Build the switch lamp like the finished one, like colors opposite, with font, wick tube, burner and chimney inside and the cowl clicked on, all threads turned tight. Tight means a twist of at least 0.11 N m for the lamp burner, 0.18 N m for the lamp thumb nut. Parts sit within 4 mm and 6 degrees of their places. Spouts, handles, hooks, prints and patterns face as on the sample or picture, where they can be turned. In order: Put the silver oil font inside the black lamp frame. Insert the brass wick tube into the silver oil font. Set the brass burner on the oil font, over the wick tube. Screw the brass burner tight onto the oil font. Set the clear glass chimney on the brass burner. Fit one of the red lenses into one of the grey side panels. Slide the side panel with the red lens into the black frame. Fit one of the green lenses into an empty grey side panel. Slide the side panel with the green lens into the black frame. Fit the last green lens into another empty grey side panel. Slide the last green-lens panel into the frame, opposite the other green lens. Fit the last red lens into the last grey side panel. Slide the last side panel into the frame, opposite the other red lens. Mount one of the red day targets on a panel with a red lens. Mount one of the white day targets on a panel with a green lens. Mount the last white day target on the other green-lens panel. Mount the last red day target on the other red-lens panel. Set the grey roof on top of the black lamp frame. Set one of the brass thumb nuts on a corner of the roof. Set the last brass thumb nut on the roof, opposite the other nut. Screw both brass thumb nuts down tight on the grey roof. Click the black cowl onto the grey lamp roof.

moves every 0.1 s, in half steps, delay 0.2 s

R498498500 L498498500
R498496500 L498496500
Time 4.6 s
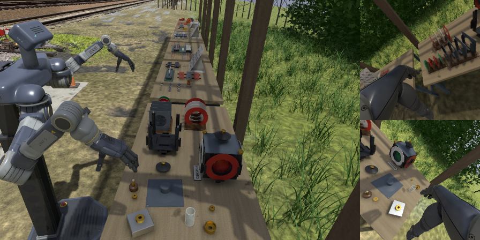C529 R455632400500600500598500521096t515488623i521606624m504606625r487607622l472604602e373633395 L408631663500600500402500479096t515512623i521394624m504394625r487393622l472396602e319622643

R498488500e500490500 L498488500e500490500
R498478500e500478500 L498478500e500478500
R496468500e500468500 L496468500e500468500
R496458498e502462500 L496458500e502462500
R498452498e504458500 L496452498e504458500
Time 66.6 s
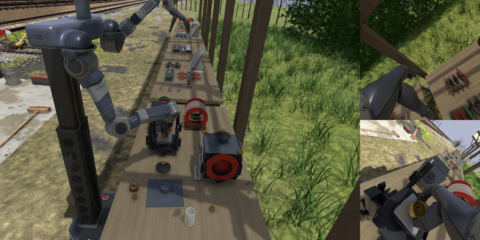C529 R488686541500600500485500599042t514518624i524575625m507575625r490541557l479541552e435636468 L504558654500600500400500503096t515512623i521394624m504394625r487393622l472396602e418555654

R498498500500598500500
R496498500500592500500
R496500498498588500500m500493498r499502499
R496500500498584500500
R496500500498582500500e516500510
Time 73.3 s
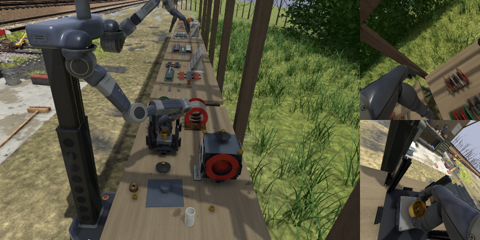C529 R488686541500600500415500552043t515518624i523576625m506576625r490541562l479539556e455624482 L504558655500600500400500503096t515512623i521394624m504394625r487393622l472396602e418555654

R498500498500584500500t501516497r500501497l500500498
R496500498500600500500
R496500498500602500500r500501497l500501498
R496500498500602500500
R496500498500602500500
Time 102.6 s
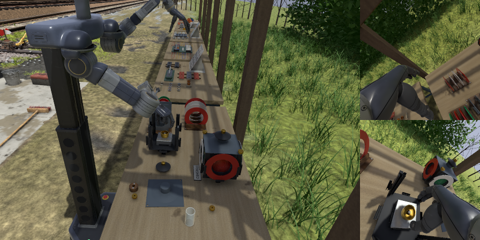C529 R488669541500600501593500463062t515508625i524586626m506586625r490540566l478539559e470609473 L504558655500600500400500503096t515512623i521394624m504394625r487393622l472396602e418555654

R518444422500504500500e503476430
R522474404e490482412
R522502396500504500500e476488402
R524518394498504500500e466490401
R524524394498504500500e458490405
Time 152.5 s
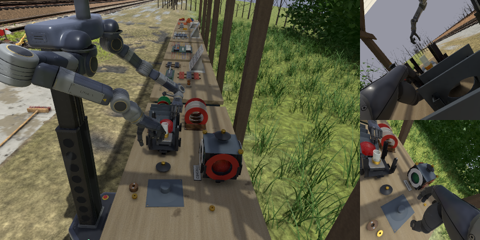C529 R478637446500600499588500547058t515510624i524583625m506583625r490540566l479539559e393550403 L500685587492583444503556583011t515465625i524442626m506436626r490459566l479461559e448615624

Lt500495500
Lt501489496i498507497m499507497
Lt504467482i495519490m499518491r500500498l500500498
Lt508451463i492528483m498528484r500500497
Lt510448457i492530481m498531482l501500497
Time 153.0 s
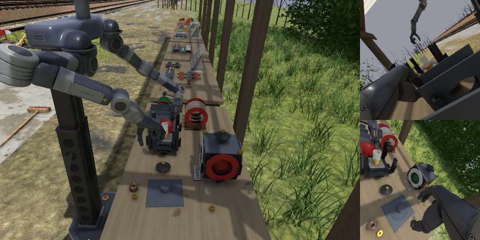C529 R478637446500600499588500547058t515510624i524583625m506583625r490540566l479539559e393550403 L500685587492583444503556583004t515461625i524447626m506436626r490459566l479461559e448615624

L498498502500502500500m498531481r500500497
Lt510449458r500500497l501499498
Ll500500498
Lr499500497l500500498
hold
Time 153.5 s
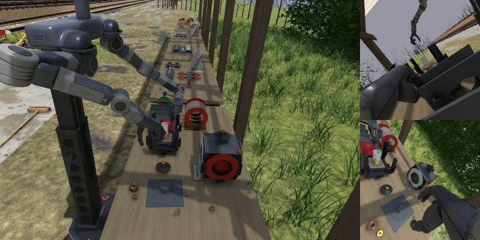C529 R478637446500600499588500547058t515510624i524583625m506583625r490540566l479539559e393550403 L500684587492582444503557582002t516459624i524448625m506436626r491459561l479460556e449615624

Lr500499497l500499498
hold
hold
L498492490510500500500t509450459r499499498l500499498
L498482478518500498500e465484545
L497478474522500496500
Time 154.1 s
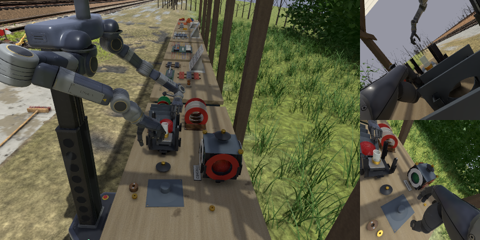C529 R478637446500600499588500547058t515510624i524583625m506583625r490540566l479539559e393550403 L500684587491583444503556583002t516459623i524448625m506436626r490459558l479459553e449615624

L496478478522500498500
L496478478522500498500
L496478480522500498500t509451460m498532479r500499499
L498476480520500498500
L498476482520500498500t509452462i491532480
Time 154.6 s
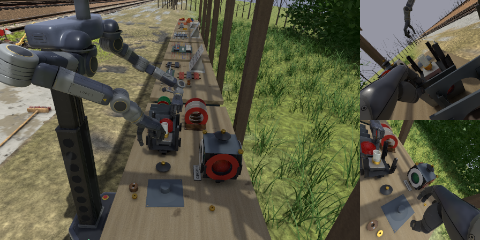C529 R478637446500600499588500547058t515510624i524583625m506583625r490540566l479539559e393550403 L499680581492592462504538592001t516457623i524447626m506436626r490458556l478459551e441610634

L496476482520500498500
L496474484520500498500e512462516
L498472484520500500500
L498472484520500500500t508453463m498533478
L496476486520500500500
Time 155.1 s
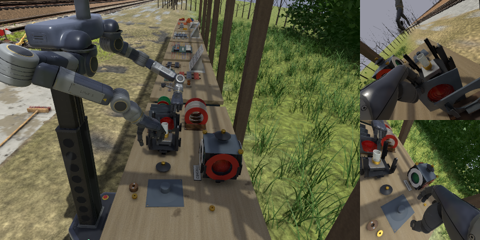C529 R478637446500600499588500547058t515510624i524583625m506583625r490540566l479539559e393550403 L499674577493598481504519598000t516456622i524447626m506436626r490457556l478459551e441602639

L498480488520500498500
hold
L496494498
hold
L498498502
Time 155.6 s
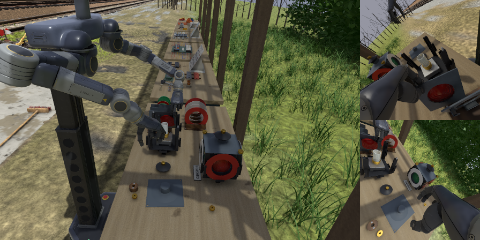C529 R478637446500600499588500547058t515510624i524583625m506583625r490540566l479539559e393550403 L499670574494600496504504600000t516456622i524447626m506436627r490457556l478459551e446594641

L498496502500500502500
L498478502498500504500
L500460502494498504500t508454464m498533477
L498452502492496504500e496484510
L498448500490498504500e498480510
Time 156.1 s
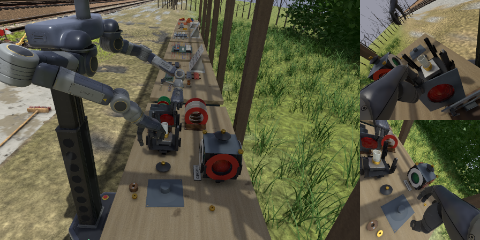C529 R478637446500600499588500547058t515510624i524583625m506583625r490540566l479539559e393550403 L499667575492600494504506600000t516456622i524447626m506436626r490457556l478459551e445593641

L498446502490498506500
L498448502490498506500
L498448502492498506500
L498448502492498506500e496482508
L498448500490496504500e498484506
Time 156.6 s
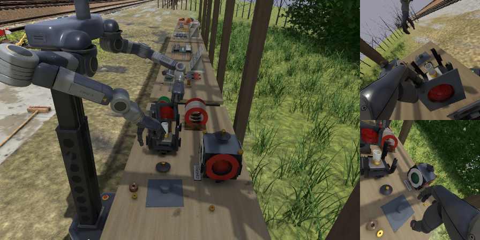C529 R478637446500600499588500547058t515510624i524583625m506583625r490540566l479539559e393550403 L499653575489598485501515599000t516457622i524447626m506436626r490457556l478459551e444590644

L498448500492496504500e496486506
L498448498492498504500e500488504
L498448496492498504500t508454465i491533479m498533476e502486504
L500448496492498506500e504486502
L498450496492498506500e502486502
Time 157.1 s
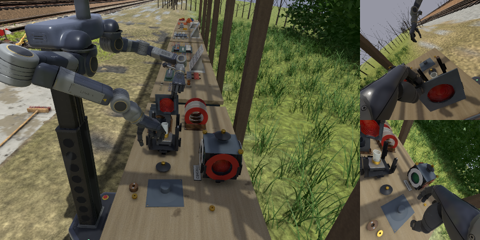C529 R478637446500600499588500547058t515510624i524583625m506583625r490540566l479539559e393550403 L499639574486596477498523597000t516457622i524447626m506436626r490457556l478459551e442586646

L498450496492498504500e502486502
L498452492494498504500e502488502
L498462480494498504500e508492498
L497476466e514496494
L497492464t507455466m498534476e514502492
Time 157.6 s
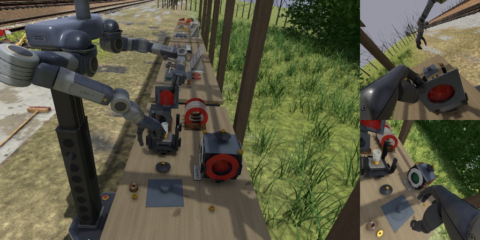C529 R478637446500600499588500547058t515510624i524583625m506583625r490540566l479539559e393550403 L500626572483594470495529596000t516457622i524447626m506436626r490457556l478459551e442582647

L497502466498500500500e516504490
L497506468
L497506472
L496504484
hold
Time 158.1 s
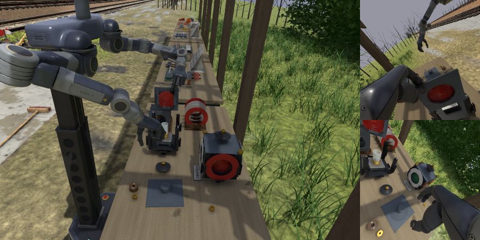C529 R478637446500600499588500547058t515510624i524583625m506583625r490540566l479539559e393550403 L499626563482593469495531595000t515457622i524447626m506436626r490457556l478459551e445582645

hold
hold
L498500500
L498504500500500502500
L498508500498500502500
L498510500
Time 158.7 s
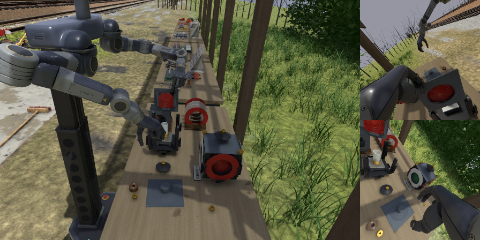C529 R478637446500600499588500547058t515510624i524583625m506583625r490540566l479539559e393550403 L499627561483593468494531595000t515457622i524447626m506436626r490457556l478459551e446583644

L496510502t507455468m498534475
L496508502500500502500
L498508500
L498508500
L498510500
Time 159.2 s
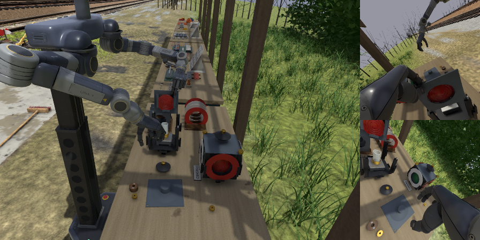C529 R478637446500600499588500547058t515510624i524583625m506583625r490540566l479539559e393550403 L499630561481593468494532595000t515457623i524447626m506436626r490457556l478459551e446585644

L498510500e500500500
L498508500e500500500
L498504502e500502500
Le500502500
hold
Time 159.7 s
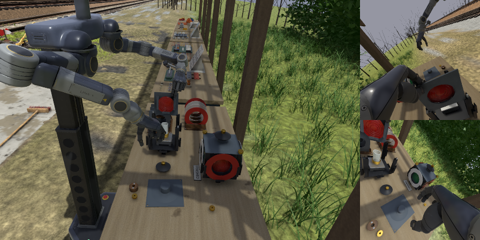C529 R478637446500600499588500547058t515510624i524583625m506583625r490540566l479539559e393550403 L499633561481593468494532595000t515457623i524447626m506436626r490457556l478459551e446587643

hold
L498512500
L498528500502500502500t507455467m498534474
L496542500e504516492
L498550500e502520490
L498556502e502526488
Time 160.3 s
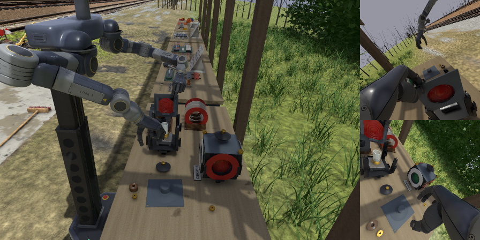C529 R478637446500600499588500547058t515510624i524583625m506583625r490540566l479539559e393550403 L499636561481593468494531595000t515457623i524447626m506436626r490457556l478459551e446589643

L496558502e502530486
L498558500e502530486
L498558500e502528484
L498556500e502528484
L498554502e502526484
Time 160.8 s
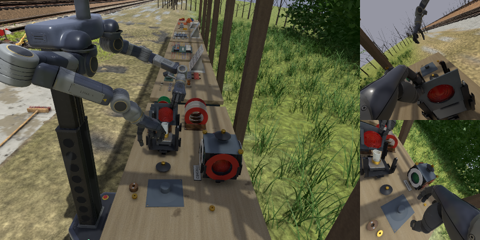C529 R478637446500600499588500547058t515510624i524583625m506583625r490540566l479539559e393550403 L499652561480593468494531595000t515457623i524447626m506436626r490457556l478459551e446596639

L496544502e502522486
L496532500e502516488
L498522500e504510490
L498516502m498535473e504508492
L498506502e502504496
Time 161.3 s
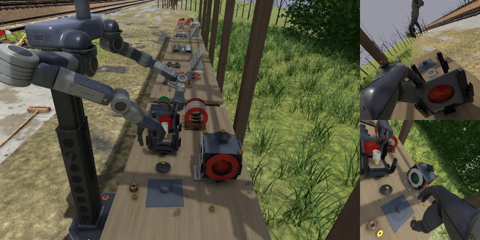C529 R478637446500600499588500547058t515510624i524583625m506583625r490540566l479539559e393550403 L499665561480593468494531595000t515457623i524447626m506436626r490457556l478459551e446602636

L498500502e502500498
Le502500500
hold
hold
Lt505463478i493526485m498528481
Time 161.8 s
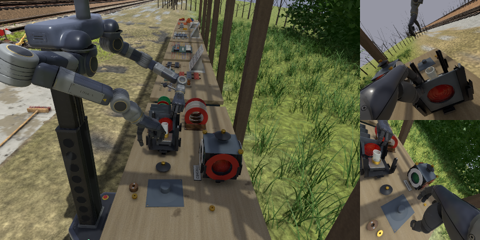C529 R478637446500600499588500547058t515510624i524583625m506583625r490540566l479539559e393550403 L499668561481593468494531595000t515457623i524447626m506436626r490457556l478459551e447604635

Lt501486494i498509496m500511495
L498498500t500501500i500499500m500499500
Lt499502500i500498500m499498500
Lt500503500i499497500m499496500
Lt500504500i499497500m500495500
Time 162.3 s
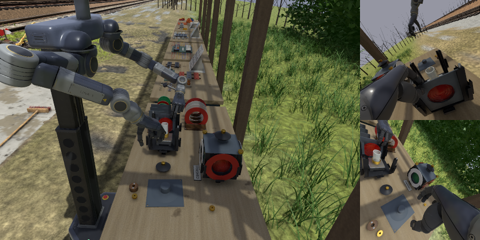C529 R478637446500600499588500547058t515510624i524583625m506583625r490540566l479539559e393550403 L499668561481593468494531595003t516458623i524446626m507436626r490457556l478459551e447604635

Lt500515501i501486499m500491500r500500503l500500503
Lt500513501i500488499m500495499r500501503l500501503
Li500492499m500500499r500502507l501502506
Lm500504499r500501503l500501504
L498496502t500502500r500500502l500500503
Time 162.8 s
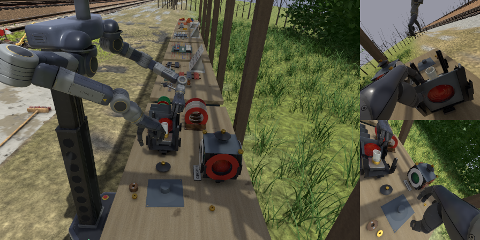C529 R478637446500600499588500547058t515510624i524583625m506583625r490540566l479539559e393550403 L499668561480593468494531595025t515471624i524434625m506427626r490458558l478459553e447604635

L498478502r500500502l500500502
L498456502m500501500
L494446510500500498500r500500502e496470520
L490450524502500498500r500500502l501500501
L485470550504502496500r500500502
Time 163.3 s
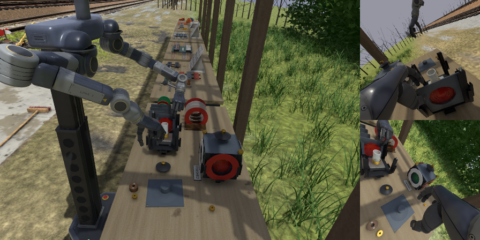C529 R478637446500600499588500547058t515510624i524583625m506583625r490540566l479539559e393550403 L499663561481593468493531595028t515475624i524432625m506431625r490459563l478460558e446602636

L479492574506502494500e465482527
L474506592508502494500r500501501l500501501e457482529
L472512599510502494500e453484527
L470514601510502494500e454486523
L472514601510502492500e456486521
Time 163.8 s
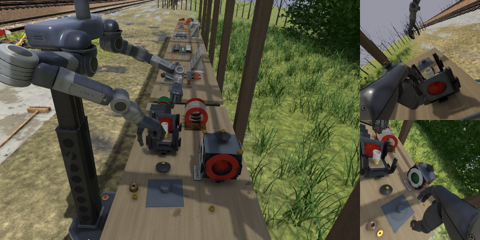C529 R478637446500600499588500547058t515510624i524583625m506583625r490540566l479539559e393550403 L495657577484595473496527596028t515475624i524432625m506431625r490459565l479461559e438595644

L472514599510502492500e460486517
L472512599512502494500e462484515
L472512601512504494500e466486511
L472514601510504492500e470488509
L472512599510502492500e472486509
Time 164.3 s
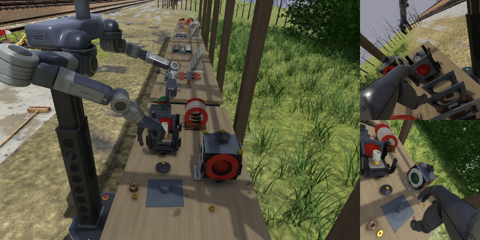C529 R478637446500600499588500547058t515510624i524583625m506583625r490540566l479539559e393550403 L488661605491598483499517598028t515475624i524432625m506431625r490460566l478461560e425591650

L472514599510502492500e478488508
L472520597510502494500
L474528592510502494500
L481548570508502494500
L485566546506502496500e516526490
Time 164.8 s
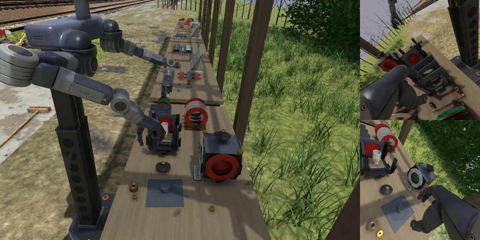C529 R478637447500600499588500547058t515510624i524583625m506583625r490540566l479539559e393550403 L481665633497600492502508600028t515475624i524432625m506431625r490460566l478461560e418589652

L492564522
L498548508
L500528500
hold
hold
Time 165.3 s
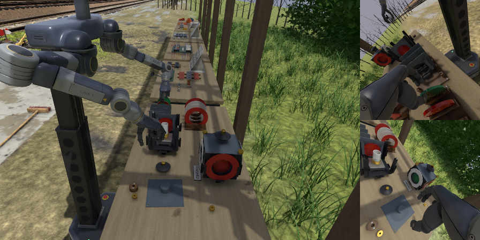C529 R478637447500600499588500547058t515510624i524583625m506583625r490540566l479539559e393550403 L478680644500600496503504600028t515475624i524432625m506431625r490460566l478461560e421595649

hold
L496510500t500498500i500502500m500503500
L498522498502498500500t500496500i500504500m500505500
L498528498i500504500m500505500
L498526498t500497500i500504500m500505500
